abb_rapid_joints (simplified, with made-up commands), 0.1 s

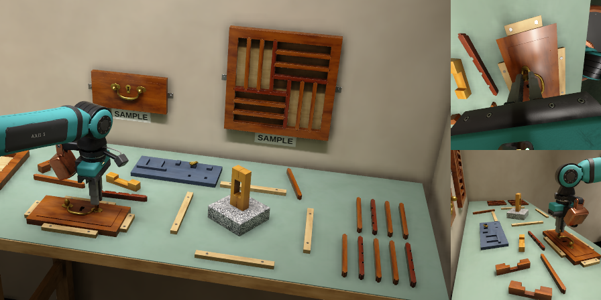R joints 42 -19 121 -1 78 -113, 349 -268 918, -2 -1 -100, -94 33 2, 12. Camera -1019 -355 1777, 87 -16 -46, -16 -99 5
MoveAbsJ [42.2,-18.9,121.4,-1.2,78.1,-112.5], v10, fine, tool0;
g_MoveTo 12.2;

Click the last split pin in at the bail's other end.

MoveAbsJ [42.3,-18.8,122.2,-1.2,77.2,-112.5], v40, fine, tool0;
g_MoveTo 0.2;
